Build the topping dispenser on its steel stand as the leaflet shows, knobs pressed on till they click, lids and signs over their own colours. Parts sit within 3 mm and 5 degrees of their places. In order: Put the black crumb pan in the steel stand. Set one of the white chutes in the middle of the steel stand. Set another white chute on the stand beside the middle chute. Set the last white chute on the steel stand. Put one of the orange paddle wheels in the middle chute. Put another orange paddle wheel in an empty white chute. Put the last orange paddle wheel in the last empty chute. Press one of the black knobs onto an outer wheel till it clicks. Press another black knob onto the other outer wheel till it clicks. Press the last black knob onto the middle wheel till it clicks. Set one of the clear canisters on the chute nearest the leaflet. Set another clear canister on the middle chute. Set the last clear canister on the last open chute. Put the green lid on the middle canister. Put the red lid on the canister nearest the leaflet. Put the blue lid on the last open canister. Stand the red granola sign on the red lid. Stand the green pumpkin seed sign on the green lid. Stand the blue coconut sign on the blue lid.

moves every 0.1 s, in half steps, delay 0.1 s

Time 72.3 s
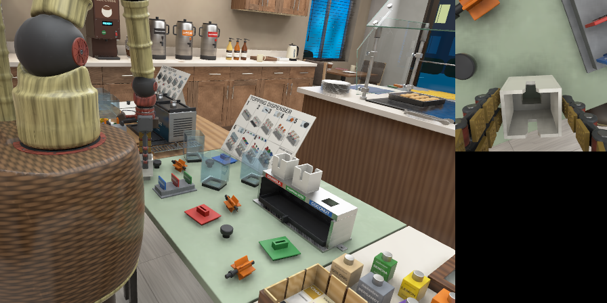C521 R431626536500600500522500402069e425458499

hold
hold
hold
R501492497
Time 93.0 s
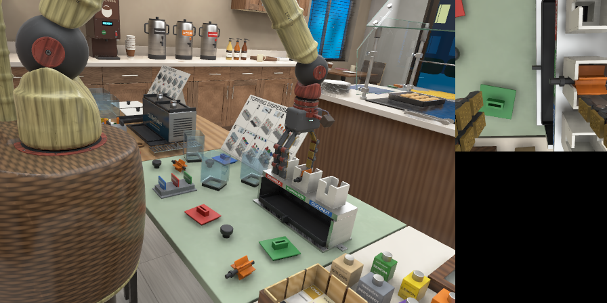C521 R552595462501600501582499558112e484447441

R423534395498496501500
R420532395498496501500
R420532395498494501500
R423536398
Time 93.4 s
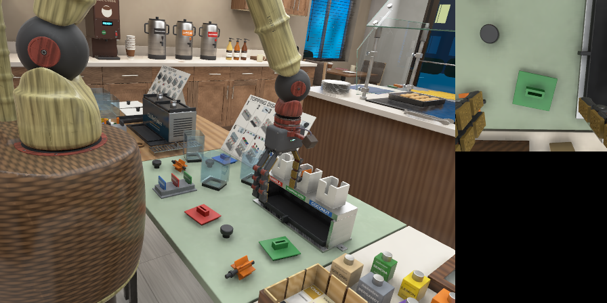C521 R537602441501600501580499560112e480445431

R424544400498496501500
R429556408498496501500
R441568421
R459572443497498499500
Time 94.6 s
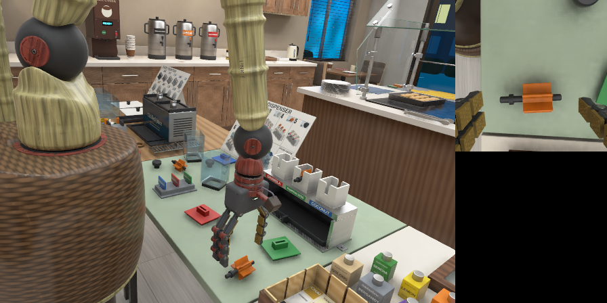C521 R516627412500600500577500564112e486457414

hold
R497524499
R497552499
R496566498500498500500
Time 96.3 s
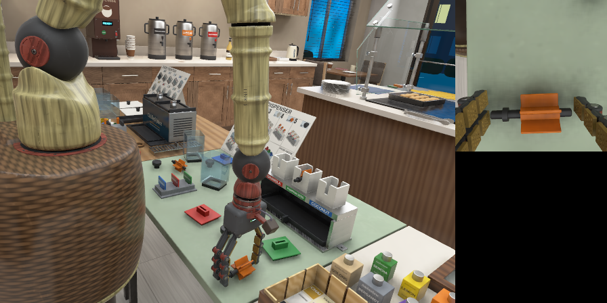C521 R516640412500600500576500565102e493468413

hold
hold
R498494501
R507474507
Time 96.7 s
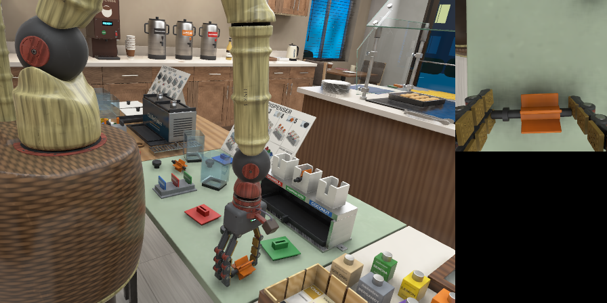C521 R516640412500600500576500565090e493468413

R519450516500502500500
R543430534500504500500
R562422552500504500500
R579418562500504500500
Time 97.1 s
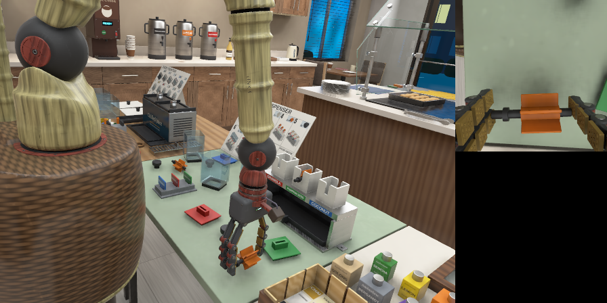C521 R520632415500600500577500563090e490462416

R581418565500506500500
R581418565
R581418565502506499500
R580418564503506501500
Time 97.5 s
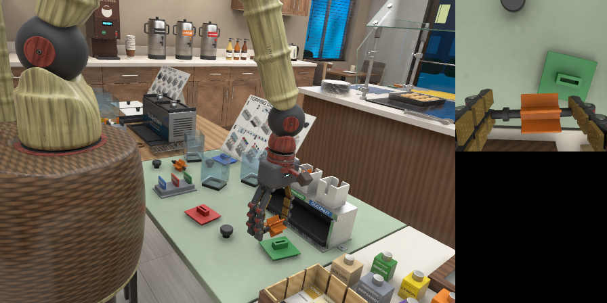C521 R537616428500600499580501561090e487454425

R580420564502506499500
R584424566502504499500
R585430568502504499500
R591438569502504499500
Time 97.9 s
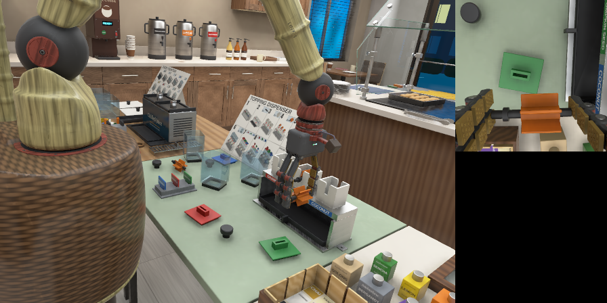C521 R554600441500600500582500557090e487450431

R591450569500504500500
R584466562
R570484552502502499500
R545498534
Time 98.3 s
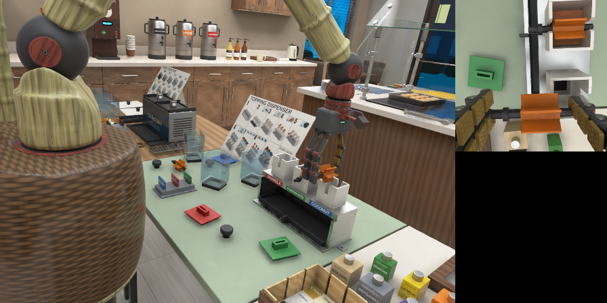C521 R573591455499600499583501555090e493454438

R522504519
R506502505
R497498499501500497500
hold
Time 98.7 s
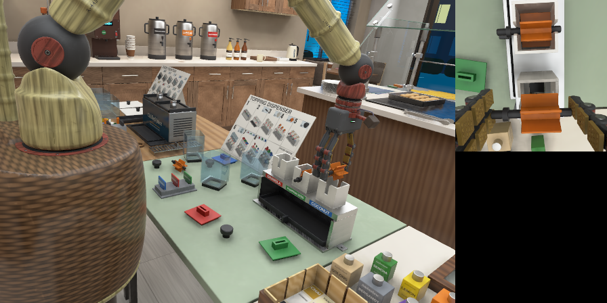C521 R580592460499600500584500555090e497459440

hold
R500510500
R500524500500498500500
R498534501
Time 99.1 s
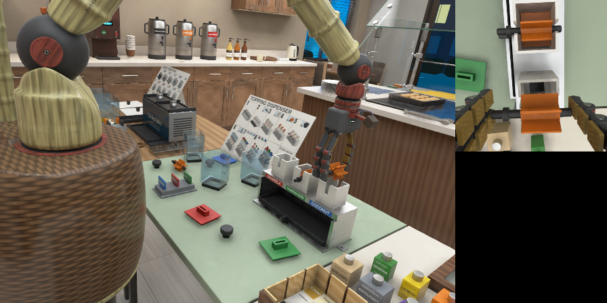C521 R580592460500600500584500555090e497459440

R497534499
R497534499
R497532499
R497532499
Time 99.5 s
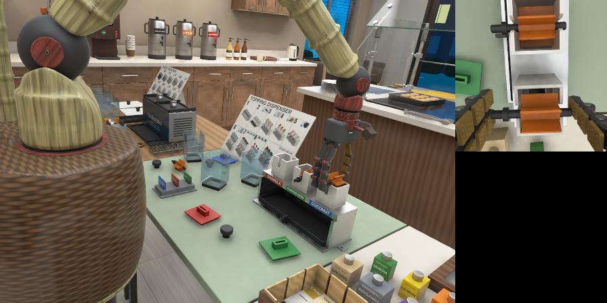C521 R580600460500600500583500556090e500464440

R497528499
R497520499
R496512501
R496504501
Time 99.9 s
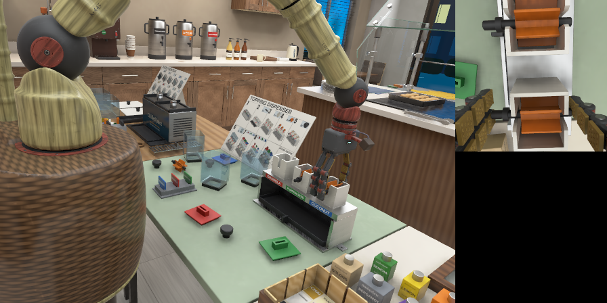C521 R580607460500600500583500556090e502468441

hold
hold
R497500499500500500521
hold
hold
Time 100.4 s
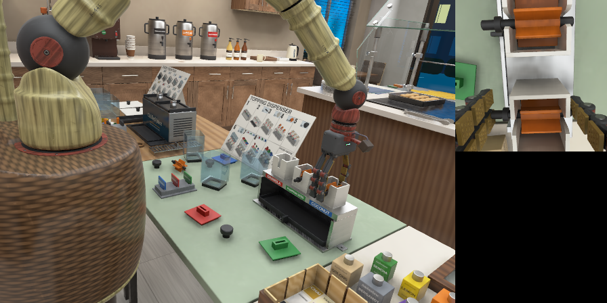C521 R580607460500600500583500556090e502468441

hold
hold
hold
hold
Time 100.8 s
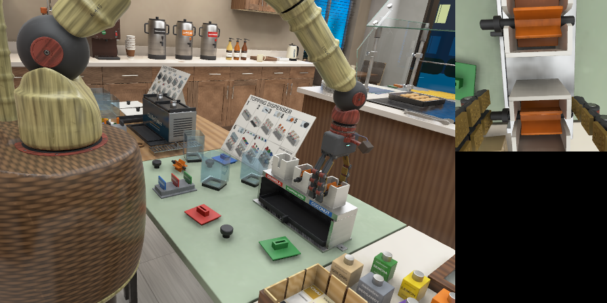C521 R580608460500600500583500556101e502469441

hold
hold
hold
R496478501
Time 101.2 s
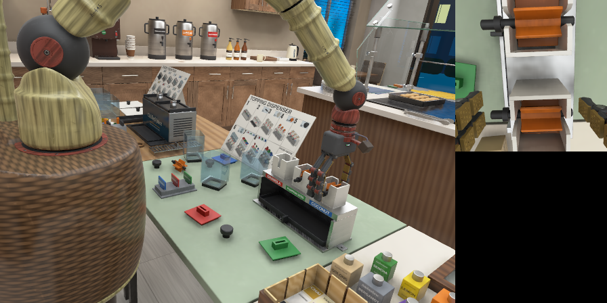C521 R580608460500600500583500556112e502468441

R494448502
R480420516500506500500
R451412538500516500500
R422428563500526500500
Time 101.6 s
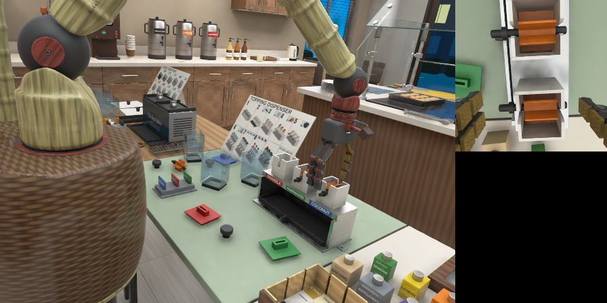C521 R578597462500600500585500553112e499462441

R401458582498532501500
R391486589498534501500
R393500591499536503500
R393504591501536502500
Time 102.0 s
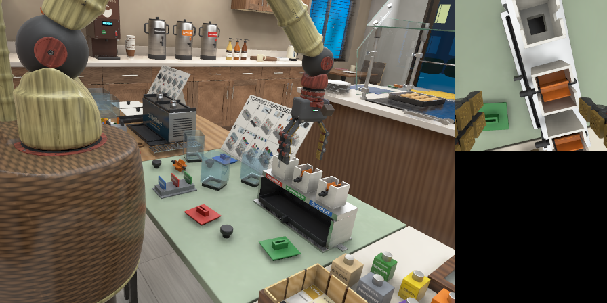C521 R561590476501600500593499536112e486450448

R391504589501536502500
R390504590501536502500
R390504590501536502500
R391504592501536502500
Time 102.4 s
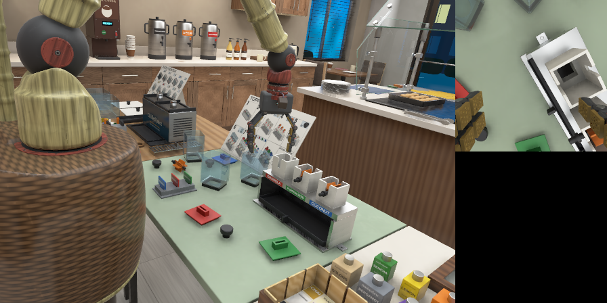C521 R537591497501600500600499507112e475446457

R390504590501536502500
R391506589501536502500
R394504590501536502500
R394504590501536502500
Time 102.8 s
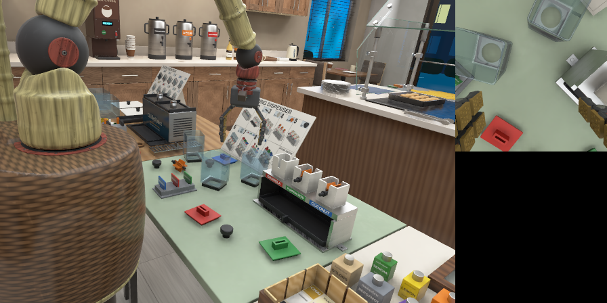C521 R515593516501600499598499481112e464444467

R393504591501536502500
R391508589501536502500
R394510590502536503500
R396518589504536502500
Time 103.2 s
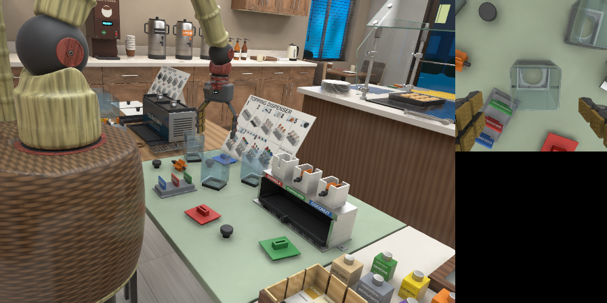C521 R493594535501600499590498457112e454445477

R396528586503536501500
R400544583501534502500
R406560579501532502500
R421580569502526503500
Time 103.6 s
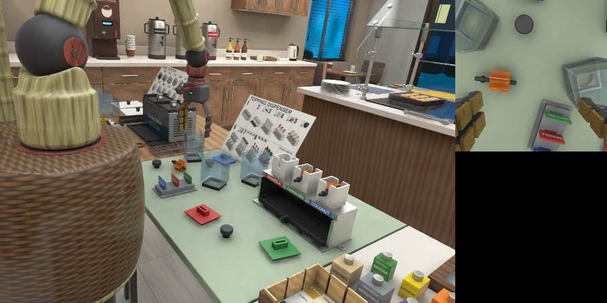C521 R473601553501600499576498435112e444450489

R440598551504520502500
R461598532503514501500
R480582514
R492556506
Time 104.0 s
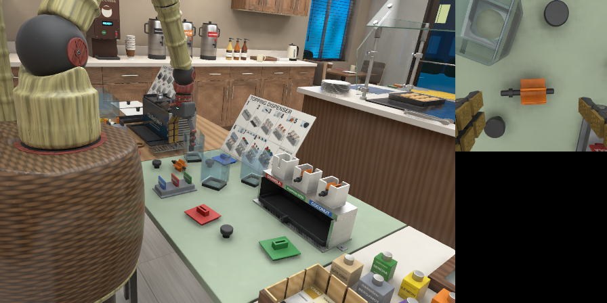C521 R461620563501600498567498426112e440464502

R499532498
R501512497503500501500
hold
hold
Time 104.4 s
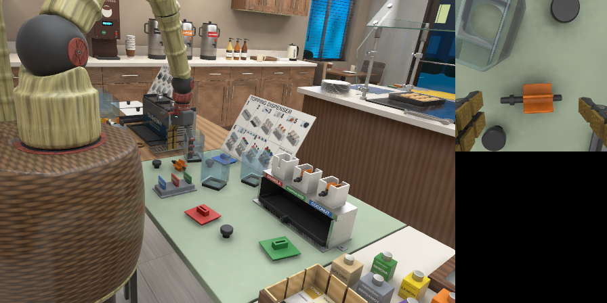C521 R461627563500600499567499426112e441471505

hold
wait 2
R501496494
R503496493
hold
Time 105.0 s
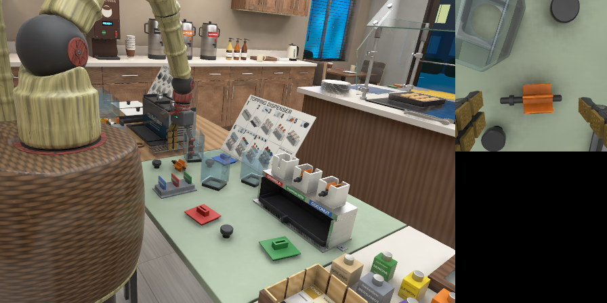C521 R461627563500600500567500426112e441471505

hold
hold
R496526498
R493554497
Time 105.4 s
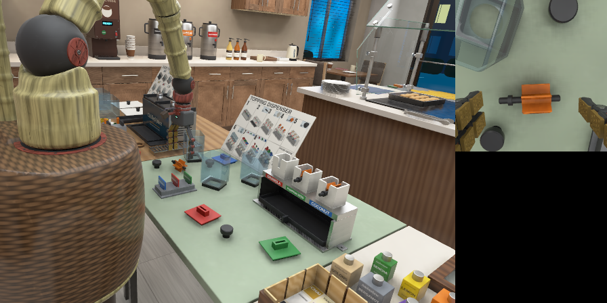C521 R461627563500600500567500426112e441471505

R493568497
R498554501
R499530496503500501500
hold
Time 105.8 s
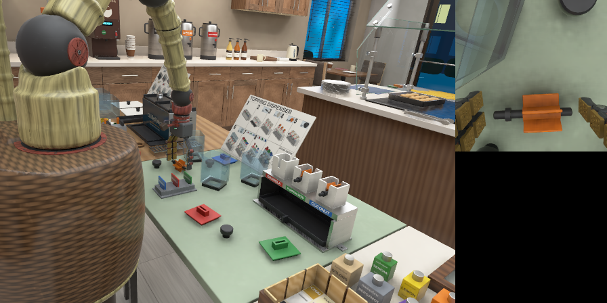C521 R460640563500600499567499426112e442480509

R499496496
hold
R499498498500500500471
hold
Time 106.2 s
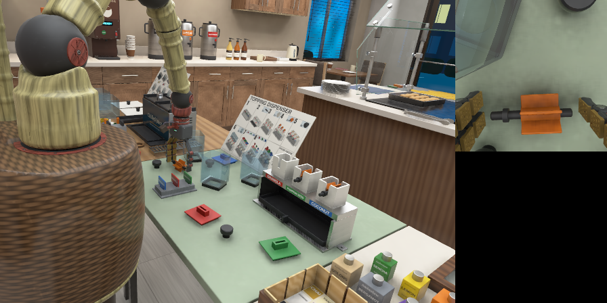C521 R460641562500600500567500426112e442481509

hold
R501496497
hold
hold
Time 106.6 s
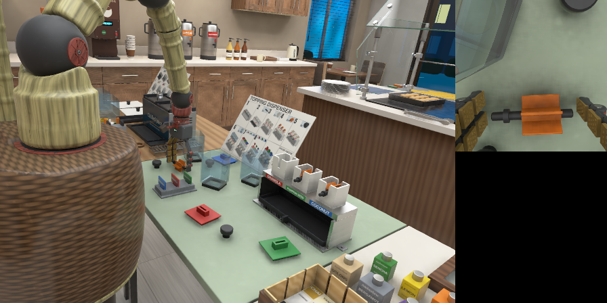C521 R460641562500600500567500426104e442481509

hold
hold
hold
hold
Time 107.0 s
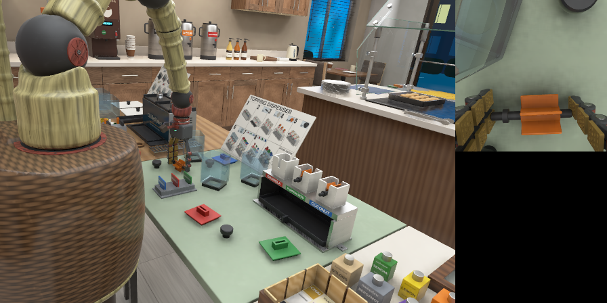C521 R460640562500600500567500426091e442481509

R501492497500500500490
R502468496
R505436494500496500500
R520400486500490500500
R534384472500484500500
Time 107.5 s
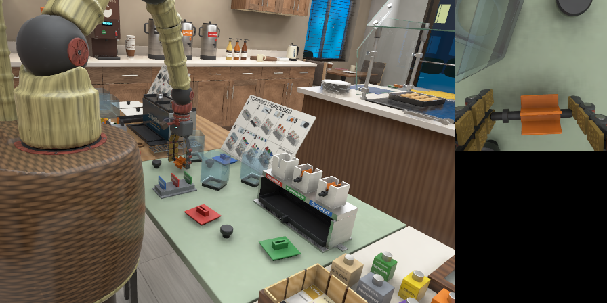C521 R461635562500600500568500426090e442476507

R557384459500476500500
R573396447498468501500
R587414440497462502500
R597428436497458499500
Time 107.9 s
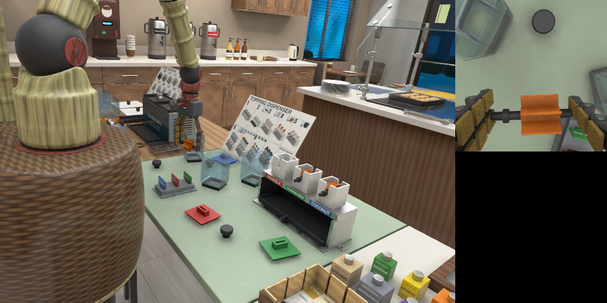C521 R471613555500600501579501438090e445459495

R603442431499456498500
R607448426499454498500
R610458424499452498500
R612464423497450499500
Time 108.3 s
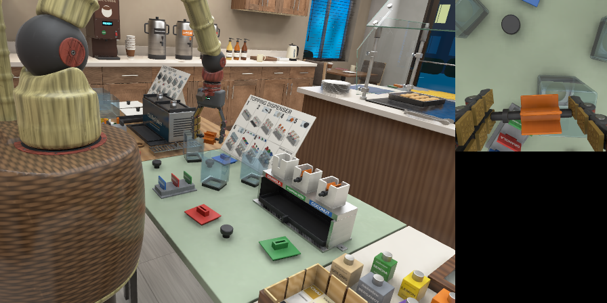C521 R491600542499600501594501465090e454450483

R612466423499450498500
R612464426499450498500
R612466426499450498500
R612466423499452498500
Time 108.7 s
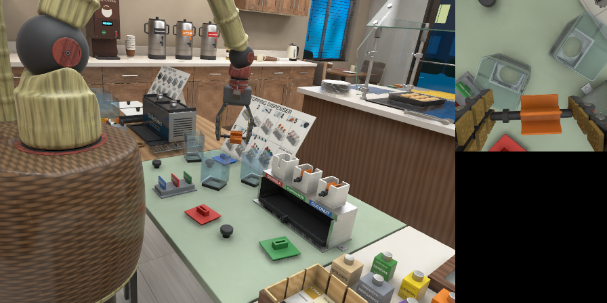C521 R514594527499600501600501500090e464447473

R613466425499452498500
R610468424499452498500
R606478428499452498500
R597490433501458497500
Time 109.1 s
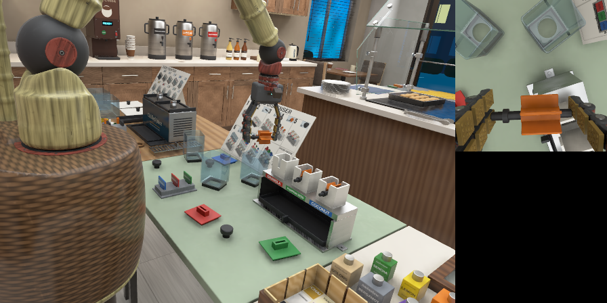C521 R536587512499600500594501533090e473447465

R571510451499470498500
R541526472499482498500
R515528490
R503516498501496497500
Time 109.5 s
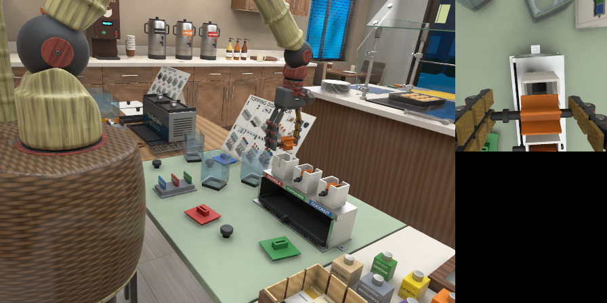C521 R552589501499600500584501554090e482452460

hold
R496498498
hold
hold
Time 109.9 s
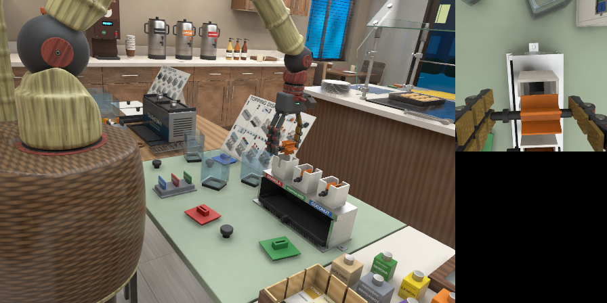C521 R552591501500600500583500555090e482453460

hold
hold
R497496499
R496496501
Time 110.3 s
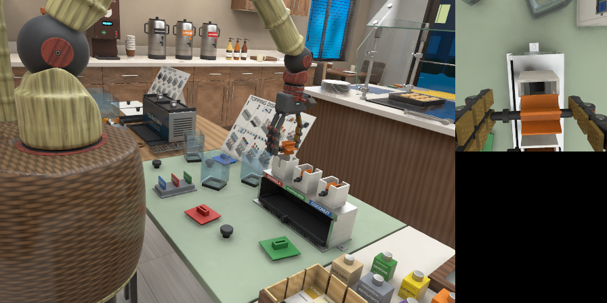C521 R552592501500600500584500555090e482453461

hold
hold
hold
R499510498
R500524500
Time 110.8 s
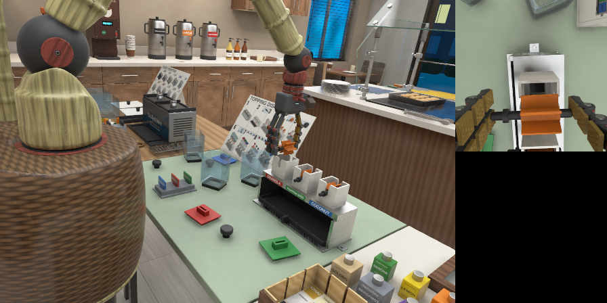C521 R552592502500600500584500555090e482453461

R500534500
R500534500
R499534498
R498534497
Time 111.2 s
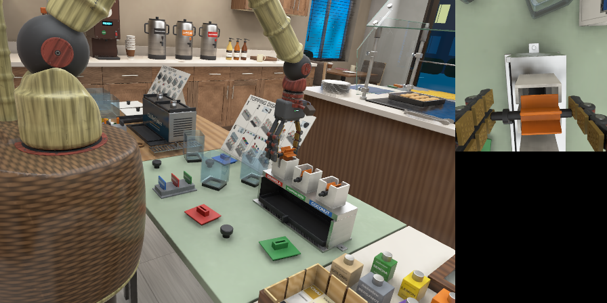C521 R552597502500600500584500555090e485457462

R497532499
R497530499
R498520501
R499512498
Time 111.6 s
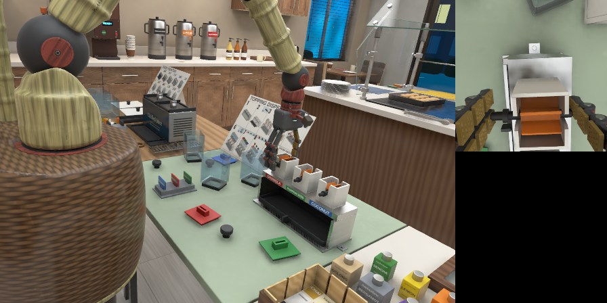C521 R552606502500600500584500555090e487461464

R498506497
hold
hold
R497500499
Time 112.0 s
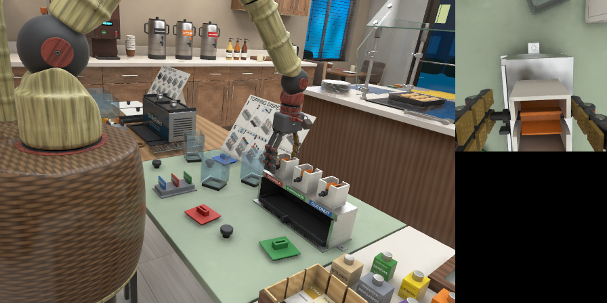C521 R552608502500600501583500555090e488463464

R499496498
hold
hold
hold
R497498499500500500514
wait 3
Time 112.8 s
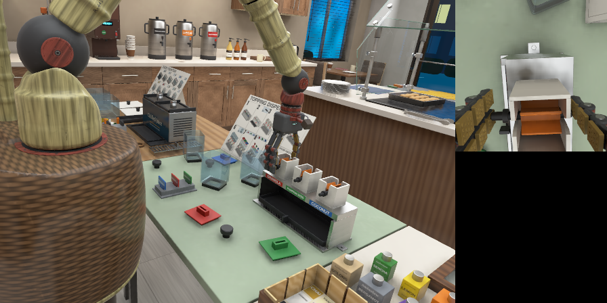C521 R552608502500600500584500555090e488463464

hold
hold
R499492498
R496470498
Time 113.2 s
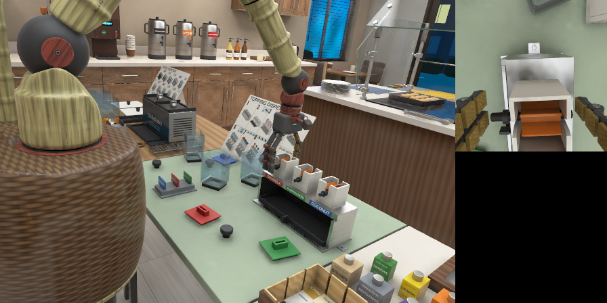C521 R552608502500600500583500555104e488463464

R495442496498504501500
R479420476492520506500
R455418448485542513500
R433442424476564519500
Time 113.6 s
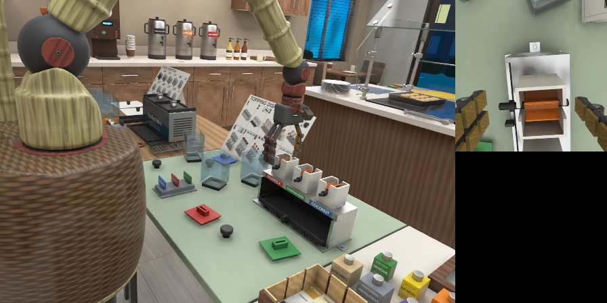C521 R551599500498600498586502551104e484457462

R422474408467576523500
R418504401460580523500
R419514403456580518500
R415526401451580514500
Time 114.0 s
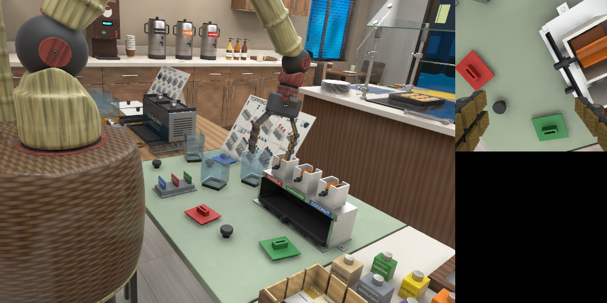C521 R537592483481597484598519502104e482451458

R415534401447578512500
R417554404445572509500
R426576413446562506500
R440596430455548502500
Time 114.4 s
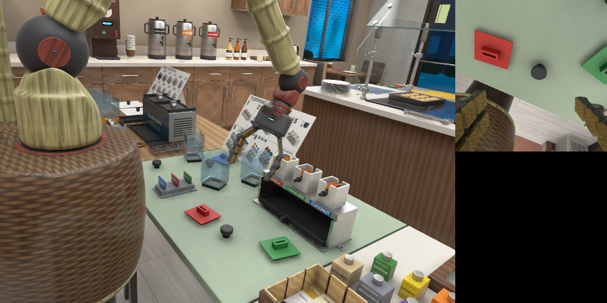C521 R520599464461586469581517444104e487457456

R459606451467534501500
R472594470480518499500
R485576486490508500500
R495544496
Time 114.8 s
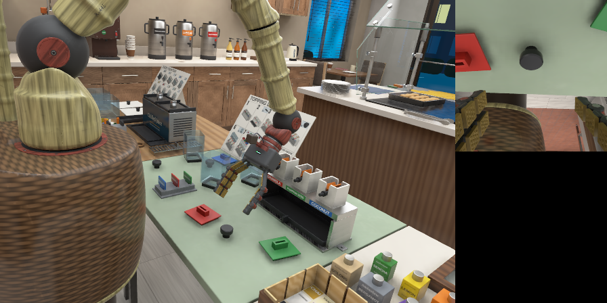C521 R511620453449576460563501422104e497475458

R496524498
R497508499
hold
hold
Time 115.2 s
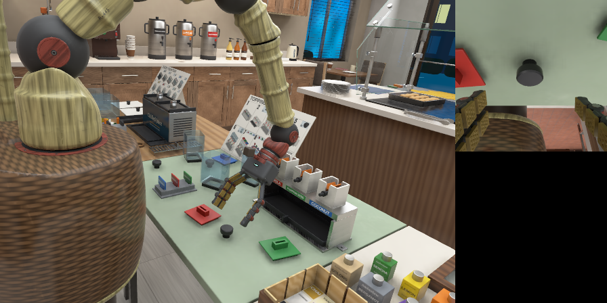C521 R510627452449576460562500422104e499481459

hold
R498520501502500499460
R497544499502500499460
R496556498500500500460
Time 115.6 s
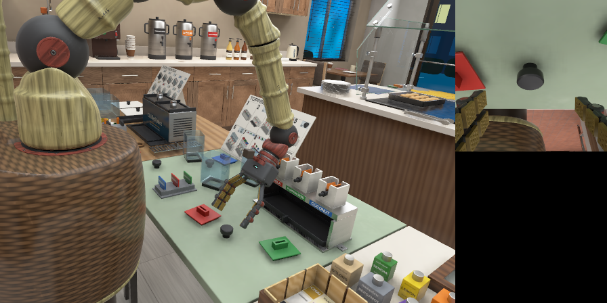C521 R510630452450577460562500422104e499482459

R499548498
R498526501
R497506499501500497460
R497496499501500497463
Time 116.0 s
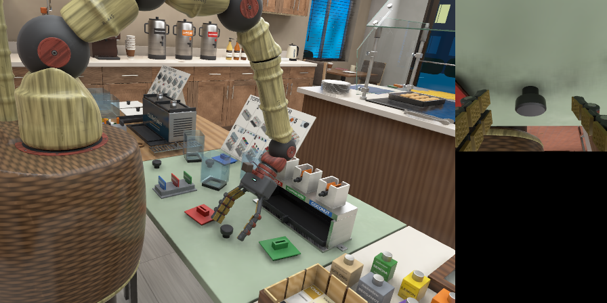C521 R511638452449576460562500422094e502491461

hold
hold
hold
hold
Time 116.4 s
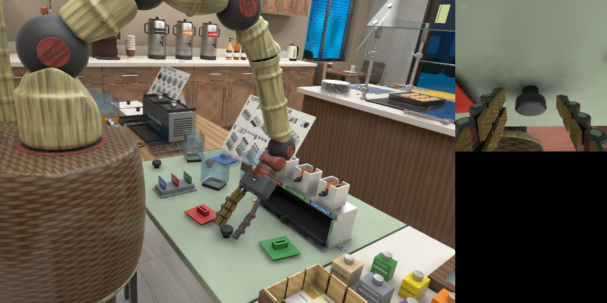C521 R510638452450577460562500422061e502490460

hold
R497496499500500500468
hold
hold
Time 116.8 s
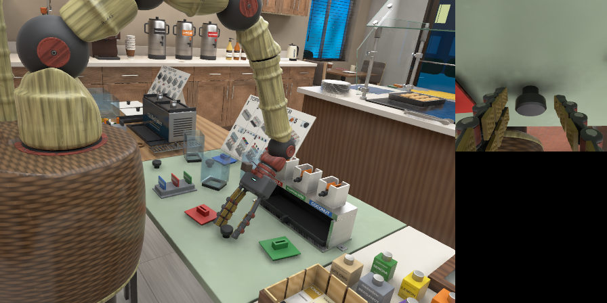C521 R510638452450577460562500422054e502490461

hold
hold
hold
hold
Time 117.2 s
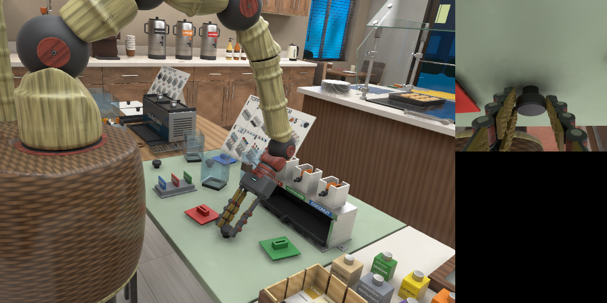C521 R510638452450577460562500422037e502490461

hold
R500494500502500499490
R512472497505502497500
R528450495513506494500
R556438490526512485500
